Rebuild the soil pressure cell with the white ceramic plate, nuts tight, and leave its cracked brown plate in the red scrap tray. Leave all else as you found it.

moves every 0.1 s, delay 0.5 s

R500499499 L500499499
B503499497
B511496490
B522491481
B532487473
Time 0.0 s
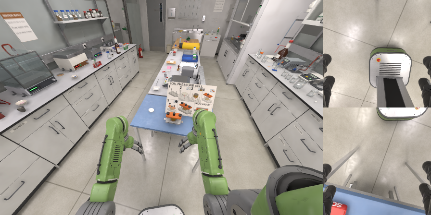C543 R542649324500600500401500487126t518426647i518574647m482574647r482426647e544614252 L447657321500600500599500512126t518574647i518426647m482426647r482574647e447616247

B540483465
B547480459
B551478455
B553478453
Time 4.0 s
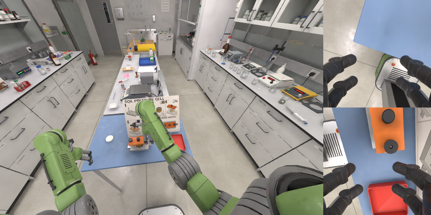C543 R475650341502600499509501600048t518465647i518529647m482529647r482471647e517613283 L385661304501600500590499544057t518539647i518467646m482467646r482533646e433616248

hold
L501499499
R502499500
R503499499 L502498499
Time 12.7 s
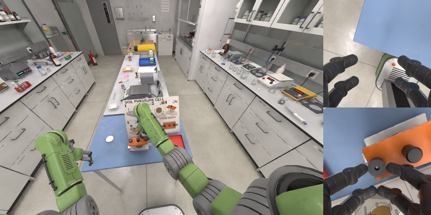C543 R472664351500600500416500554026t518479644i518521645m482507642r482492642e514616288 L385661304500600500590500544057t518537647i518464646m482464646r482536646e433617247

R502501494500534500500t500505500i500495500
Rt500508497i500488496m500489496r500512496
R501500500t500524488i500466482m500467481r500534481
R501500500500500500500t500533480i500454469m500457468r500543468
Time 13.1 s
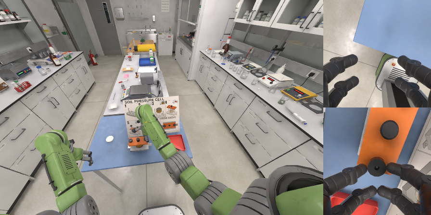C543 R473664349500600500478500597028t518478646i518522646m482511645r482489645e516621286 L385661304500600500590500544057t518537647i518464646m482464646r482536646e433617247

Rt500528485i500460477m500469479r500531479
R501499500500496500500t500523489i500467483m500476485r500525485
R501499504500476500500t500522489i500468484m500477486r500523486
R501499507500455500500t500521490i500469485m500478487r500522487
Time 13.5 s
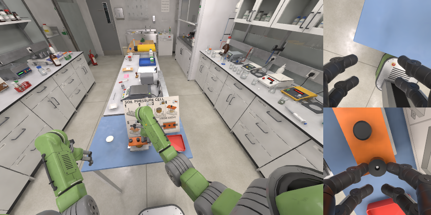C543 R474665347500600500519500598020t518482647i518519646m482505644r482495644e516623286 L385661304500600500590500544057t518537647i518464646m482464646r482536646e433617248

R500499508500445501500t500520491i500470486m500479488
R498499507500443501500r500521488
R496499506501442500500
R494499505501442500500
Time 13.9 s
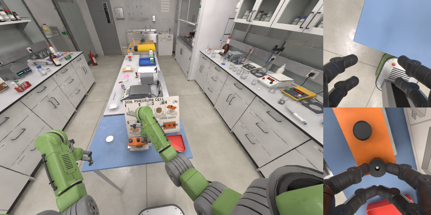C543 R474665348500600500504500600020t518483646i518518646m482505643r482495643e516622286 L385661304500600500590500544057t518537647i518464646m482464646r482536646e433617248

R493499503500443500500i500471486m500480488
R493499502500443500500r500520488
R493499500500443500500t500519491
R493499498500446500500t500515494i500478491m500485492r500516492
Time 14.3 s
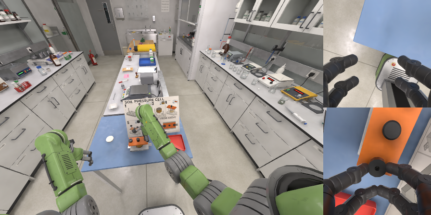C543 R473665350500600499436500577020t518483646i518519646m482505643r482495643e515618288 L385661304500600500590500544057t518537647i518464646m482464646r482536646e433617247

R496499498500465500500t500505499i500492498m500495498r500506498
R500498499500489500500t500499500i500501500m500501500r500499500
R504498499500520501500t500499500i500501500m500501500
R508498500500545501500t500498499i500501499m500501499r500498499
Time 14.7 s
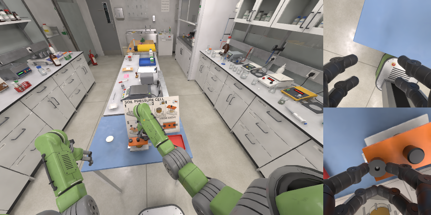C543 R469665352500600500401500490020t518483646i518519646m482505643r482495643e513614290 L385661304500600500590500544057t518537647i518464646m482464646r482536646e433617247

R510498499500556500500i500502500m500501500r500498500
R510499497500559500500t500495500i500505500m500507501r500493501
R509500495500559500500m500512502r500488502
R508499494500558500500t500497500i500502500m500512502r500488502
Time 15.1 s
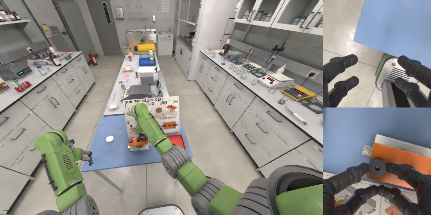C543 R468665352500600500407500464024t518481647i518521647m482507644r482493644e512613290 L385661304500600500590500544057t518537647i518464646m482464646r482536646e434617247

R507499493500558500500t500501500i500498500m500509501r500491501
R506500492500558500500t500503500m500499501r500501501
R504501491500558500500t500508500i500492500m500497501
R502501491500554500500t500504500i500495500
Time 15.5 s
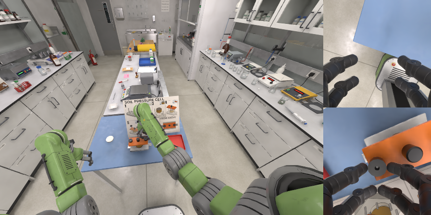C543 R471664351500600500411500545031t518477646i518524646m482511644r482489644e514618289 L385661304500600500590500544057t518537647i518464646m482464646r482536646e433617247

R501500494500534500500t500499500i500495500m500496500r500504500
R500500497500512500500t500501500i500499500m500499500r500501500
Rt500521492i500473488m500474488r500526488
R501499499t500537479i500452467m500454467r500546467
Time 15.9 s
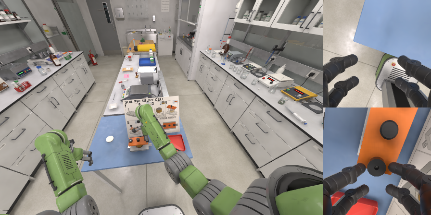C543 R474665349500600500478500598029t518478646i518523647m482519646r482481646e516623287 L385661304500600500590500544057t518537647i518464646m482464646r482536646e433617247

R502499500500496500500t500544468i500444450m500451453r500549453
R501499503500476500500t500540473i500448457m500460465r500539465
R501498507500454500500t500538477i500449462m500462470r500537470
R499498508500444500500t500536478i500450464m500464472r500536472
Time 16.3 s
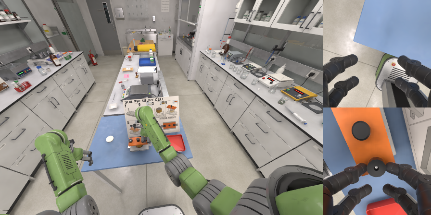C543 R473665347500600500519500598023t518480647i518519647m482515646r482485646e516625286 L385661304500600500590500544057t518537647i518464646m482464646r482536646e433617247

R498498508500443500500t500535479i500451465r500535473
R496498507500443501500i500452466m500465473r500534474
R494499505500443501500t500534480i500453467m500466474
R493498503500443500500i500453468m500466475r500534475
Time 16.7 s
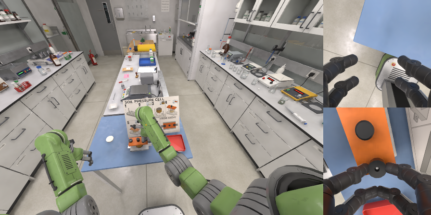C543 R474665348500600500494500600019t518483645i518518646m482504641r482496641e516623287 L385661304500600500590500544057t518537647i518464646m482464646r482536646e433617248

R493498502500443500500r500533475
R492498500500443500500t500533481r500533476
R493498498500446500500t500526487i500462479m500473483r500526483
R496498498500465500500t500509496i500486495m500490495r500510495
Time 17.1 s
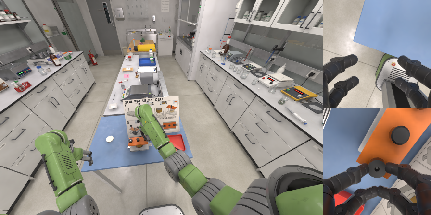C543 R471665351500600499414500552019t518483646i518518646m482505642r482496641e514619289 L385661304500600500590500544057t518537647i518464646m482464646r482536646e433617247

R500498498500489500500t500499500i500500501m500500501r500500501
R504497500500520501500t500499500i500501500m500501500r500499500
R508497501500545501500t500499500i500501500m500501500r500499500
R510499499500556500500t500499499i500501499m500501499r500499499e504506501
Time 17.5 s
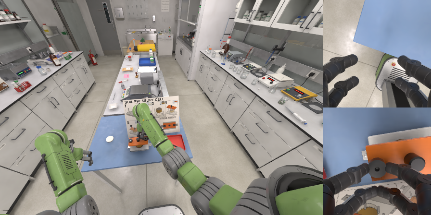C543 R468665352500600500402500480019t518483646i518518646m482505642r482495642e512615290 L385661304500600500590500544057t518537647i518464646m482464646r482536646e433617247

R510500497500558500500t500497499i500503499m500503499r500497499e504505498
R510500495500559500500
R509499494500559500500m500502500r500498500
R507500492500558500500t500500501m500509503r500491503
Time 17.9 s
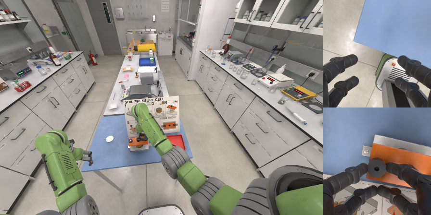C543 R468664352500600500402500481025t518480646i518520647m482507643r482493643e513616290 L385661304500600500590500544057t518537647i518464646m482464646r482536646e434617247

R505499492500558500500t500500501i500498500m500506504r500494504
R503500491500558500500t500506501i500496501m500503504r500497504
R502501491500554500500t500504501
R502501494500534500500t500504500i500496500
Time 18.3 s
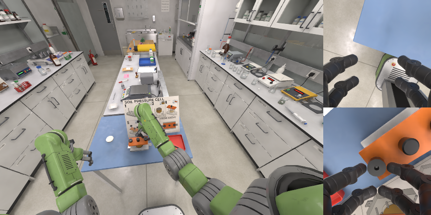C543 R472664351499600500423500564030t518477645i518523646m482510642r482491642e515620288 L385661304500600500590500544057t518537647i518464646m482464646r482536646e433617247

Rt500499500i500494500
Rt500509497i500489496m500489496r500510496
Rt500523490i500470485m500470484r500529484
Rt500535481i500456471m500458470r500541471
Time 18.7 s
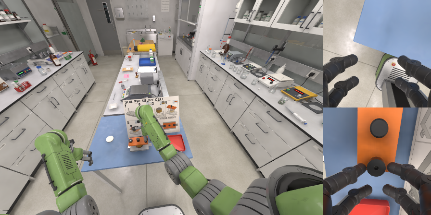C543 R474665347500600500508500600025t518480647i518521647m482515647r482485647e516624286 L385661304500600500590500544057t518537647i518464646m482464646r482536646e433617247

R501499499500500500500t501535480i500456471
R501499501500487500500t501532483i500459475m500469478r500531479
R501499505500464500500t500530484i500460476m500471479r500530480
R499499508500449500500t500529485i500461477m500471480r500529481
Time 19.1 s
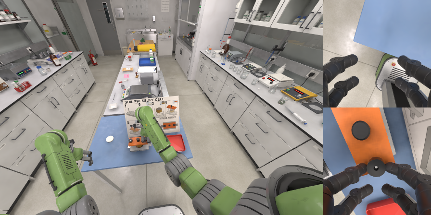C543 R474665347500600500519500598022t518480647i518518647m482509645r482491645e516625286 L385661304500600500590500544057t518537647i518464646m482464646r482536646e433617247

R497499508500444500500t500528486i500462478m500472482r500528482
R496499507500442500500i500463479
R494499506500442500500m500473482r500527483
R493499504500443500500
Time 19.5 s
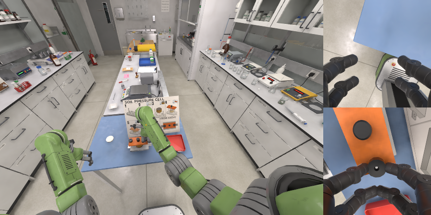C543 R474665348500600500503500600019t519482646i518518646m482504643r482495642e516624287 L385661304500600500590500544057t518537647i518464646m482464646r482536646e433617248

R492499502500443501500t499527487i500464480m500473483
R492499500500443501500
R492499498500443500500
R494498497500455500500t500514495i500480492m500486493r500514493e497489500 Le499501501
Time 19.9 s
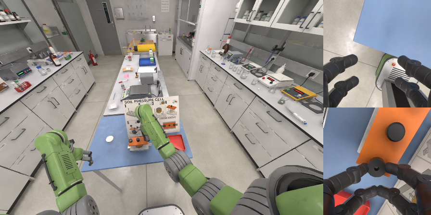C543 R472665351500600500427501569019t519482646i518517646m482505643r482495643e514619289 L385661304500600500590500544057t518537647i518464646m482464646r482536646e433617247

R498498498500476500500t501500500i500499500m500499500r500501500
R502498499501504500500t501499500i500501500m500501500r500499500
R507498500501534500500t500499500i500501500r500499500
R510498500500553501500t500499499i500501499m500501499r500499499
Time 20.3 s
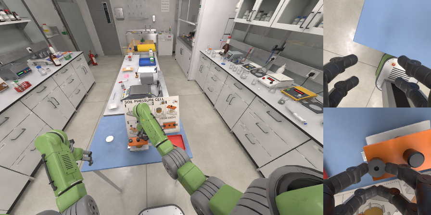C543 R468665352500600499401500490019t518482646i518518646m482505643r482495643e512616290 L385661304500600500590500544057t518537647i518464646m482464646r482536646e433617247

R511498499500558501500t500498499i500502499m500502499r500498499
R510499496500558500500t500495499i500504499m500511501r500489501
R509500495500558500500t500496500i500504500m500513502r500487502
R508499494500558500500t500499501i500502501m500512503r500489503
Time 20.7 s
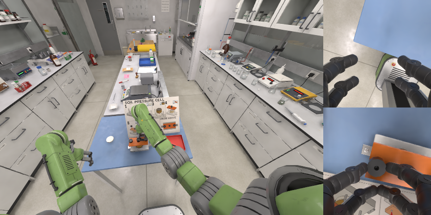C543 R468666352500600500404500471024t519479647i518520647m482507644r482493644e512616290 L385662304500600500590500544057t518537647i518464646m482464646r482536646e434618247

R506499492500558500500t500502501i500500501m500507502r500493502
R504500491500558500500t500504500i500495500m500498501r500501501
R503501490500558500500t500505500i500495500r500503501
R502501492500545500500t500505500i500495500
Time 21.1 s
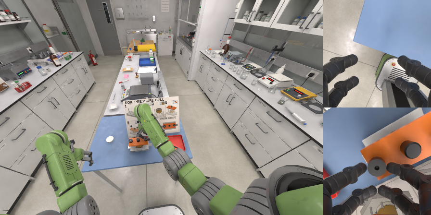C543 R472665351500600500423500563032t519475646i518523646m482515644r482484644e514620289 L385662304500600500590500544057t518537647i518464646m482464646r482536646e433618247

R501501496500522500500t500505500i500495500m500496500r500504500
Rt500501500i500499500m500500501r500501500
Rt500519491i500473487m500475488r500526488
Rt500536479i500453467m500455468r500545468
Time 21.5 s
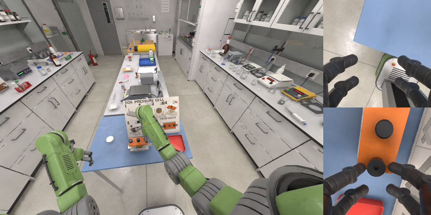C543 R474665348500600500488500599028t519478647i518522647m482520646r482480646e516625287 L385662304500600500590500544057t518537647i518464646m482464646r482536646e433618247

R501499501500487500500t500542471i500446455m500453458r500547459
R501499505500464500500t500539474i500449459m500462467r500538468
R500498507500448500500t500539475i500448460m500462469
R498498508500444500500r500538469
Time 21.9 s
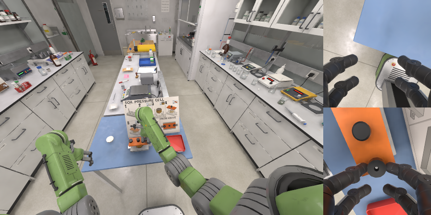C543 R473666347500600500519500598023t519480647i518519647m482516646r482484646e516626286 L385662304500600500590500544057t518537647i518464646m482464646r482536646e433619248

R496498507500443501500i500448459
R495498506500442501500
R494498504500443500500
R493498502500443500500i500449461r500537470
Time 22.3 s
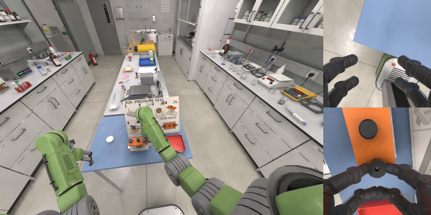C543 R474666348500600500483500599019t519483645i518518645m482504641r482495641e515624287 L385662304500600500590500544057t518537647i518464646m482464646r482536646e433618248

R493498500500443500500t499538476m500463470
R493498498500443500500r500537471
R495498498500455501500t500521490i500469485m500479487r500521487
R498498498500475501500t501500500i500499500m500499500r500501500
